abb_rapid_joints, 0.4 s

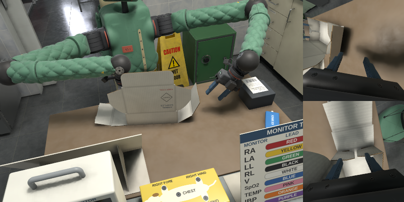R joints 111 50 -97 122 105 -91 -2, 627 -173 83, 1 -1 -100, -96 29 -1, 68. L joints 114 51 -110 98 137 -74 19, 761 207 96, -20 -54 -82, 27 77 -57, 62. Torso joints 443. Base. Camera 1475 -289 832, -72 20 -67, 33 94 -8
T_ROB_R: MoveAbsJ [110.6,50.1,-97.0,122.1,105.0,-90.6,-1.9], vmax, fine, tool0;
T_ROB_R: g_MoveTo 67.5;
T_ROB_L: MoveAbsJ [114.0,51.0,-110.0,98.4,137.3,-73.5,19.1], vmax, fine, tool0;
T_ROB_L: g_MoveTo 62.4;
Set_torso [443.3];
Set_base [0.0,0.0,0.0];

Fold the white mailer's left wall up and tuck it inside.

T_ROB_R: MoveAbsJ [109.8,50.2,-97.4,122.5,104.5,-89.8,-1.8], vmax, fine, tool0;
T_ROB_R: g_MoveTo 68.8;
T_ROB_L: MoveAbsJ [113.6,51.3,-110.0,98.4,137.9,-72.9,18.3], vmax, fine, tool0;
Set_base [-0.1,0.1,0.0];
